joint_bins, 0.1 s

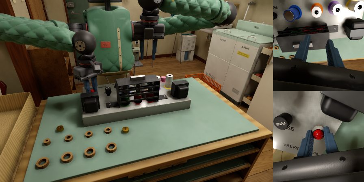R joints 114 47 -107 121 -77 82 -145, 648 -159 94, 1 0 -100, 59 -81 0, 23. L joints 109 37 -87 108 109 -98 -126, 687 79 244, 0 0 -100, 32 95 0, 35. Torso joints 488. Base. Camera 1303 -129 470, -83 22 -51, 25 97 0

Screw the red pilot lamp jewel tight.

127 128 128 128 127 128 128 23 128 128 128 128 128 128 128 80 128 128 128 128
